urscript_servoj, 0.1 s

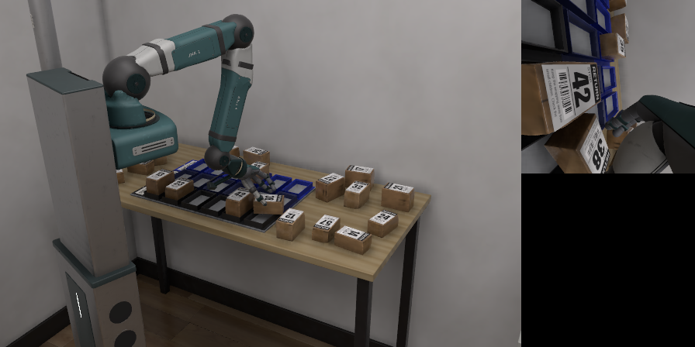R joints 2 72 129 -72 -51, 469 -27 81, 38 -48 -79, 80 60 3, 75, tips 15 4 125, 21 95 127, 4 93 125. Torso joints 862. Base. Camera -513 -1248 851, 57 72 -40, 78 -63 -3
servoj([0.0265, 1.2491, 2.2460, -1.2614, -0.8856])
rq_move(55)
set_thumb([0.015, 0.004, 0.125])
set_index([0.021, 0.095, 0.127])
set_middle([0.004, 0.093, 0.125])
set_torso([0.862])
set_base([0.000, 0.000, 0.0000])

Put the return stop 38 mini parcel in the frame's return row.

servoj([0.0238, 1.2649, 2.2325, -1.2635, -0.8838])
rq_move(38)
set_thumb([0.015, -0.002, 0.124])
set_index([0.022, 0.099, 0.126])
set_middle([0.004, 0.095, 0.125])
set_base([0.000, 0.000, -0.0001])
